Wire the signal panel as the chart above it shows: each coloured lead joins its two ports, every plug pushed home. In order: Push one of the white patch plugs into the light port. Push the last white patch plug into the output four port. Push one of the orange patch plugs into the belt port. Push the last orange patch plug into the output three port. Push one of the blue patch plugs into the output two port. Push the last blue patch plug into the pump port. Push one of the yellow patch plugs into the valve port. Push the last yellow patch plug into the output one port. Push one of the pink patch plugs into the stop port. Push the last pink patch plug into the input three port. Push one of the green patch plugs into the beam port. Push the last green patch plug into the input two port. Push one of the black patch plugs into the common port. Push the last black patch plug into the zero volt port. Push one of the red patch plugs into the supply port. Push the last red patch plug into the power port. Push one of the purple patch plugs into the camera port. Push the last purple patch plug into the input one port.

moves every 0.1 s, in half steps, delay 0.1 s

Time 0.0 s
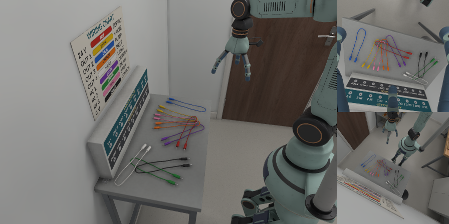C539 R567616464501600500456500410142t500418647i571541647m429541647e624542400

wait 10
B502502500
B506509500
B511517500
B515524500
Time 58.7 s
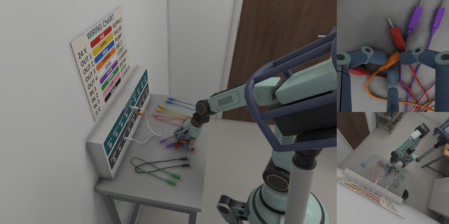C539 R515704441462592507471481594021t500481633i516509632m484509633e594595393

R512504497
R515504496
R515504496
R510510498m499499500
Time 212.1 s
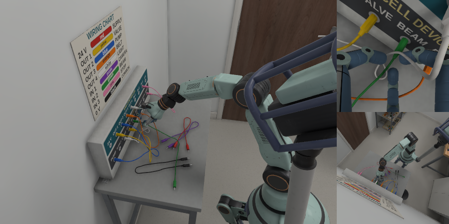C539 R464687460429570499504505600022t500481633i516509632m483510633e571606411

R558480475509474500500
R572478459514454498500
R570482445517444497500
R562486434517440497500
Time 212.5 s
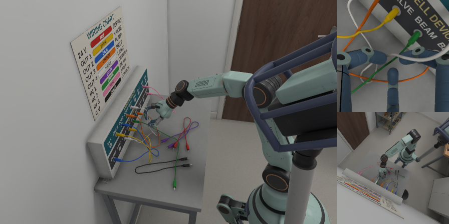C539 R477682453430571488480497598022t500481633i517510633m483510633e579601406

R555492426517438497500
R550496422517438497500
R544498417518438495500
R538500414520438496500
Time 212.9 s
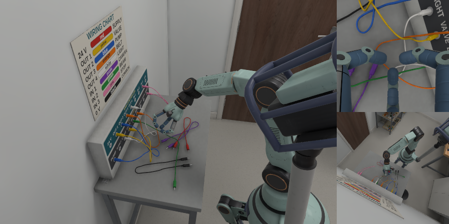C539 R489681436442575468439485578022t500481633i517509633m483510633e585598401

R535504412517438497500
R532506413517438497500
R529508414518438495500
R524510416519438498500
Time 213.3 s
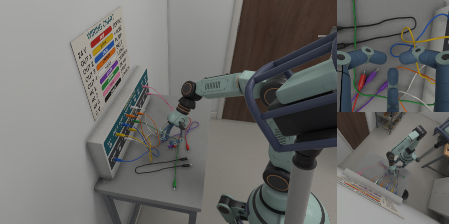C539 R498682417460581457411478540022t500481633i517509633m483510633e588597397

R520512421519438498500
R518514424517438497500
R515516432517440497500
R512518442517442497500
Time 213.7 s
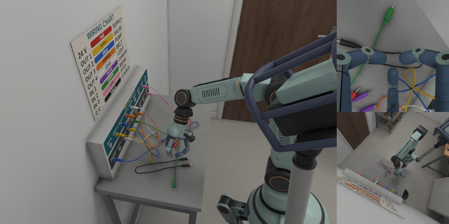C539 R503685400482588456403477493022t500481633i517509633m483510633e588597396

R507520457514452498500
R502518472510466498500
R501512485504482500500
hold
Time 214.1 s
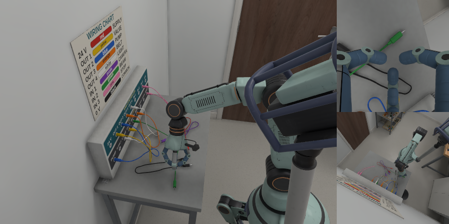C539 R504689392497592461410481461022t500481633i517509633m483510633e584598396

R500500500500500500500
hold
R501504498
R501528489
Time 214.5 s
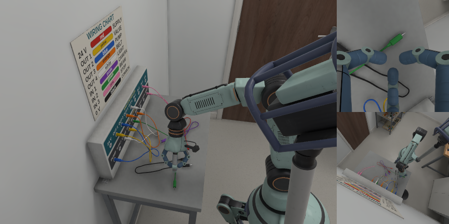C539 R505689391497592461410481460022t500481633i517509633m483510633e584598396

R499550479
R498556477500498500500
R499552479
R501540485
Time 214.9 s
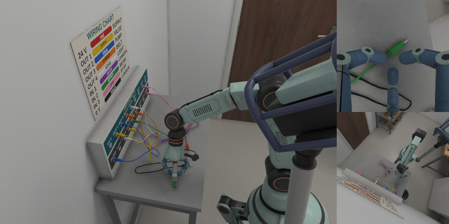C539 R504701387498592461411481459022t500481633i517509633m483510633e580599397

R499526488
R501522494
R500522500t500506500i496498500m505497500
R499516502
